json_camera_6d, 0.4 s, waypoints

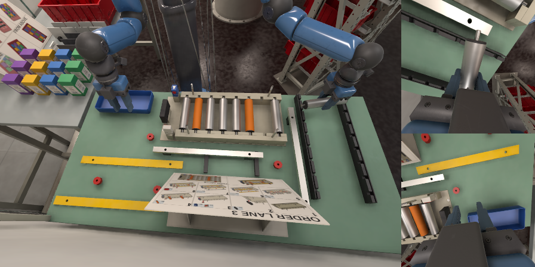R -282 -97 671, 5 61 79, -100 -4 9, 40. L 492 -124 730, 7 44 90, -13 -89 44, 35. Base. Camera 730, -6 -43 -90
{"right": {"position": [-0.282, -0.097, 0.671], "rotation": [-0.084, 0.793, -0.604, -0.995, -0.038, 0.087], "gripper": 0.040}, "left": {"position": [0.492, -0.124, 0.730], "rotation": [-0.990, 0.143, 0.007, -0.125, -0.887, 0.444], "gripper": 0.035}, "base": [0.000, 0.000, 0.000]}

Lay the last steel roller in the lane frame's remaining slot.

{"right": {"position": [-0.282, -0.096, 0.671], "rotation": [-0.084, 0.793, -0.603, -0.995, -0.038, 0.088], "gripper": 0.040}, "left": {"position": [0.370, -0.122, 0.709], "rotation": [-0.669, 0.687, -0.285, -0.741, -0.586, 0.328], "gripper": 0.025}, "base": [0.000, 0.000, 0.000]}
